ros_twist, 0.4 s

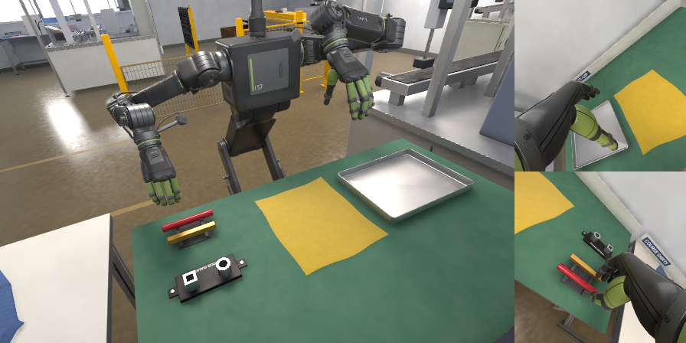R 381 -457 117, -1 -3 -100, 100 8 -1, 30, tips 15 24 124, 21 69 125, 4 69 125, -12 70 122, -28 72 109. L 495 3 300, 0 0 -100, -100 0 0, 96, tips 15 12 123, 21 -106 124, 4 -106 125, -13 -107 122, -28 -104 102. Base. Camera 1005 -454 571, -76 31 -57, 42 90 -7

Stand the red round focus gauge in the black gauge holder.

right_twist: {linear: {x: 0.038, y: 0.061, z: -0.087}, angular: {x: -0.02, y: -0.01, z: 0.01}}
right_gripper: {position: 0.030}
right_thumb: {thumb_x: 0.000, thumb_y: 0.000, thumb_z: 0.000}
right_index: {index_x: 0.000, index_y: 0.000, index_z: 0.000}
right_middle: {middle_x: 0.000, middle_y: 0.000, middle_z: 0.000}
right_ring: {ring_x: 0.000, ring_y: 0.000, ring_z: 0.000}
right_little: {little_x: 0.000, little_y: 0.000, little_z: 0.000}
left_twist: {linear: {x: 0.000, y: 0.000, z: 0.000}, angular: {x: 0.00, y: 0.00, z: 0.00}}
left_gripper: {position: 0.096}
left_thumb: {thumb_x: 0.000, thumb_y: 0.000, thumb_z: 0.000}
left_index: {index_x: 0.000, index_y: 0.000, index_z: 0.000}
left_middle: {middle_x: 0.000, middle_y: 0.000, middle_z: 0.000}
left_ring: {ring_x: 0.000, ring_y: 0.000, ring_z: 0.000}
left_little: {little_x: 0.000, little_y: 0.000, little_z: 0.000}
cmd_vel: {linear: {x: 0.000, y: 0.000}, angular: {z: 0.000}}
